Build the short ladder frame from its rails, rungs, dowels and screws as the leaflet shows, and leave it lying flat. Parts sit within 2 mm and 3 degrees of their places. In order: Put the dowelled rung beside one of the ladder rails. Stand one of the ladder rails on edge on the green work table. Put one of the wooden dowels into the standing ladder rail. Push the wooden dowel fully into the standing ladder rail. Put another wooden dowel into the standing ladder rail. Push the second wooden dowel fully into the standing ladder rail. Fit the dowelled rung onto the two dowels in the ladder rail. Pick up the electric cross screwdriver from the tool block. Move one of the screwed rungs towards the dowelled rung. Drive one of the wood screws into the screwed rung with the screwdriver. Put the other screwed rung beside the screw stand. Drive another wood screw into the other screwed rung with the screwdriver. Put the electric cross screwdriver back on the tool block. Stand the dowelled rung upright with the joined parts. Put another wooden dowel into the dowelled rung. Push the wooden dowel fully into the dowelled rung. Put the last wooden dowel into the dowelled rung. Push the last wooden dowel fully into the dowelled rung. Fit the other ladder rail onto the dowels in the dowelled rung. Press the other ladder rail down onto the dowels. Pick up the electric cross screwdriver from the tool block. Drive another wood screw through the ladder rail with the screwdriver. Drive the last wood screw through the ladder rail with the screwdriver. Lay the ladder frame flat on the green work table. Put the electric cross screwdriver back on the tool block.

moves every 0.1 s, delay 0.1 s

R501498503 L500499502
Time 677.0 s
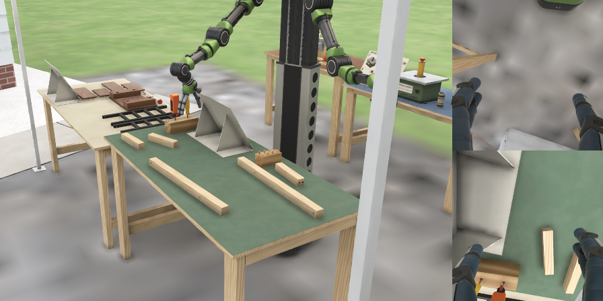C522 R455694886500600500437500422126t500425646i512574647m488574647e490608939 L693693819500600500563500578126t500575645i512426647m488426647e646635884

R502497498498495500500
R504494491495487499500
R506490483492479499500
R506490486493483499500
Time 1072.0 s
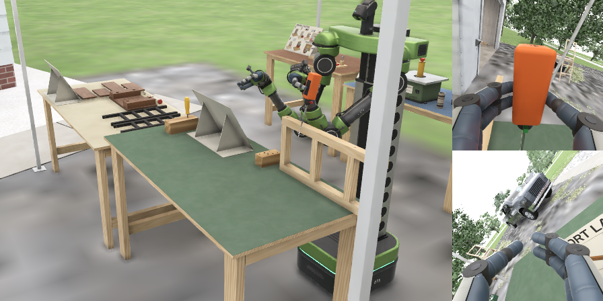C522 R523656875431506428453571552013t500485646i512514647m488514647e610729916 L595629755539516409411479458035t500528645i512476645m488476645e624700814

L546475457504490497500
L547476458504491496500
L548478457504492495500
L548482457503493494500
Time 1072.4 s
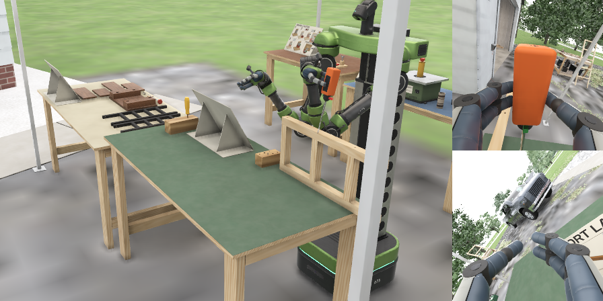C522 R523656874431506428453571552013t500485646i512514647m488514647e611729916 L611620740550519416417485447035t500528645i512476645m488476645e622694801

L547490456502494492500
L545499458502494490500
L536511465501495491500
L524519475500496492500
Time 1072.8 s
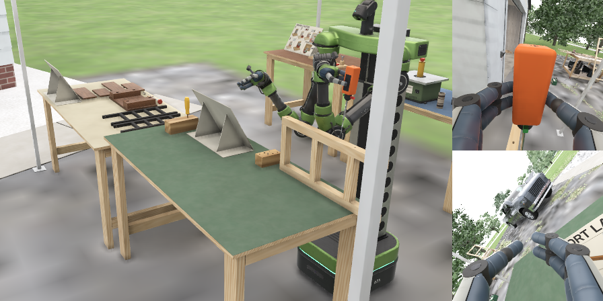C522 R523656874431506428453571552013t500485646i512514647m488514647e610729916 L627618725559516421420495440035t500528645i512476645m488476645e627694787

L513516487499497495500
hold
L502502500
hold
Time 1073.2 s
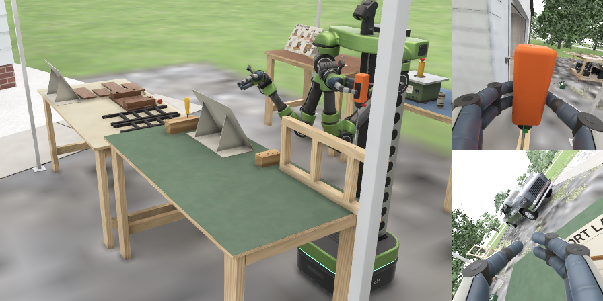C522 R523656874431507428453571552013t500485646i512514647m488514647e610729916 L631622720562512423422500437035t500528645i512476645m488476645e631698786

hold
hold
hold
hold
hold
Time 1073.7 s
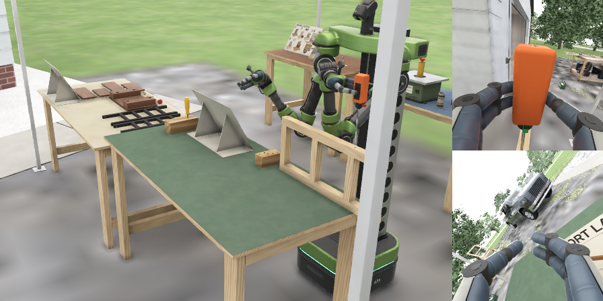C522 R523656874431507428453571552013t500485646i512514647m488514647e610729916 L631623720562512423422499437035t500528645i512476645m488476645e632698786

L501499501
hold
hold
L502504499
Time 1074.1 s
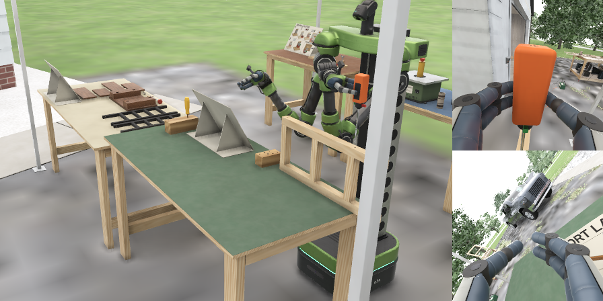C522 R523656874431507428453571552013t500485646i512514647m488514647e611729916 L631623720562512423422499437035t500528645i512476645m488476645e632698786

L503508497
L503508497
hold
hold
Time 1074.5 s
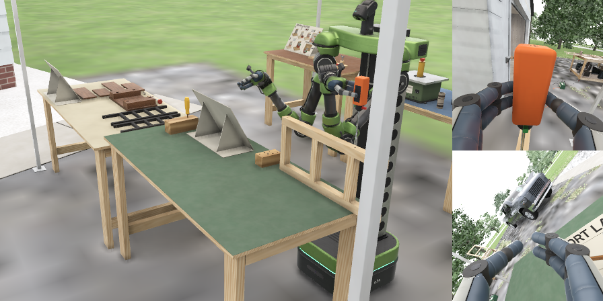C522 R523656874431507428453571552013t500485646i512514647m488514647e611729916 L631625719562512423422499437035t500528645i512476645m488476645e633700787

hold
L501501501
L501503500
L501504500
L502505500
